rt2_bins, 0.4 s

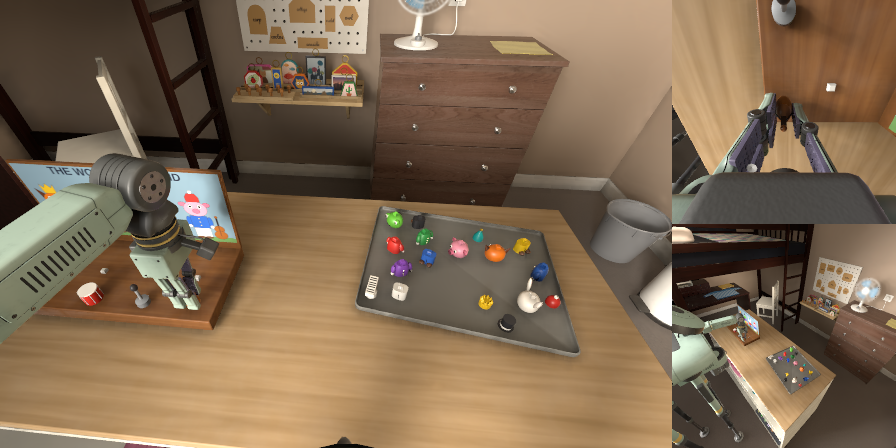R 568 305 864, 0 0 -100, 100 -1 0, 19. Base. Head 5 42. Camera 239 7 1354, 74 6 -67, 9 -100 0

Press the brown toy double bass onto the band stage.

0 128 128 124 128 128 128 233 128 128 128 128 128
